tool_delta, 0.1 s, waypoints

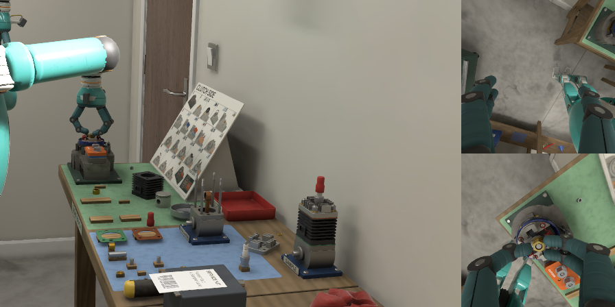R -391 436 2028, 1 100 1, 98 -1 -20, 15, tips 0 -17 129, 12 15 130, -12 15 130. L -700 241 2163, 0 100 0, 63 0 -77, 126, tips 0 75 145, 12 -74 147, -12 -74 147. Base. Camera 544, 1 22 97, 100 -6 0

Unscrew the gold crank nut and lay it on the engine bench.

R500500500500500499493t500503500i500495500m500495500 L500500500 B500500500
